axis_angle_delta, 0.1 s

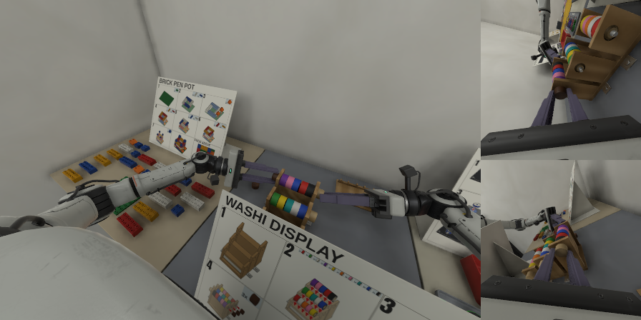R 545 -20 108, -20 94 -28, 80 -1 -60, 31. L 550 149 111, 43 -89 -17, -36 0 -93, 31. Base. Camera 144 44 514, 67 39 -63, 51 -86 0

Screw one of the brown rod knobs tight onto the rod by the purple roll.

right position: 0.2 0.1 0.0; rotation: 0.08 0.62 -0.78 0.6; gripper: 4.3
left position: 0.1 0.1 -0.1; rotation: 0.44 -0.69 -0.57 0.4; gripper: 4.3
base: 0.0 0.0 0.0
